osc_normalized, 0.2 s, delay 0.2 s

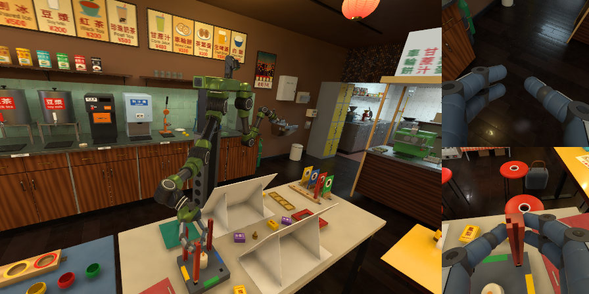R 421 -876 199, 71 -50 -50, -55 -83 5, 12, tips 0 -14 145, 12 15 146, -12 15 147. L 263 682 411, 9 82 -56, 99 -10 0, 20, tips 0 19 145, 12 -18 147, -12 -18 146. Base. Camera 706 -1282 722, -45 84 -31, 87 50 7

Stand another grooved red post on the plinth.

[-0.001, 0.002, -0.037, -0.001, 0.001, 0.010, 1.00, 0.000, 0.000, 0.000, 0.000, 0.000, 0.000, 0.000, 0.000, 0.000, 0.000, 0.000, 0.000, 0.000, 0.000, 0.000, 0.68, 0.000, 0.000, 0.000, 0.000, 0.000, 0.000, 0.000, 0.000, 0.000, 0.000, 0.000, 0.000]
